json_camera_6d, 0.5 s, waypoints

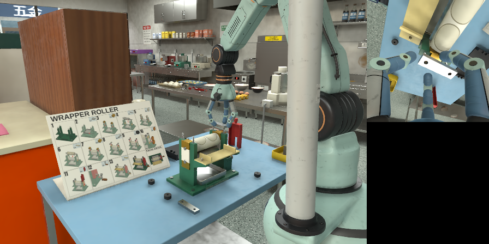R 150 1 1043, 1 96 27, -61 -21 76, 46, tips 0 -31 147, 27 16 147, -27 16 147. Base. Camera 501, 0 -96 -27
{"arm": {"position": [0.150, 0.001, 1.043], "rotation": [-0.793, 0.170, -0.585, -0.609, -0.210, 0.765], "gripper": 0.046, "thumb": [0.000, -0.031, 0.147], "index": [0.027, 0.016, 0.147], "middle": [-0.027, 0.016, 0.147]}, "base": [0.000, 0.000, 0.000]}

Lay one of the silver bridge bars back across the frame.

{"arm": {"position": [0.149, 0.009, 1.045], "rotation": [-0.803, 0.166, -0.572, -0.595, -0.213, 0.775], "gripper": 0.039, "thumb": [0.000, -0.026, 0.147], "index": [0.022, 0.013, 0.147], "middle": [-0.022, 0.013, 0.147]}, "base": [0.000, 0.000, 0.000]}
